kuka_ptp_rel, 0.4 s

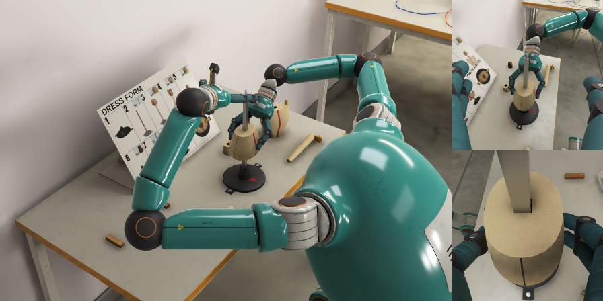R joints 79 89 -46 114 -46 55 -150, 464 -144 868, -3 79 -61, 100 3 0, 75, tips 0 -48 145, 12 43 146, -12 45 147. L joints 104 69 -24 122 -72 58 -83, 432 0 1129, 19 -90 -39, -98 -20 -1, 126, tips 0 75 145, 12 -74 147, -12 -74 147. Torso joints 324. Base. Camera -293 1075 1915, 45 -66 -60, -83 -56 0

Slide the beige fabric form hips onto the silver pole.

R: PTP_REL {A1 -1.56, A2 -0.83, A3 -0.53, A4 -0.23, A5 -0.95, A6 -1.05, A7 -1.19}
R: GRIP(60.1)
L: PTP_REL {A1 0.00, A2 -0.09, A3 -0.08, A4 -0.14, A5 -0.03, A6 0.03, A7 -0.10}
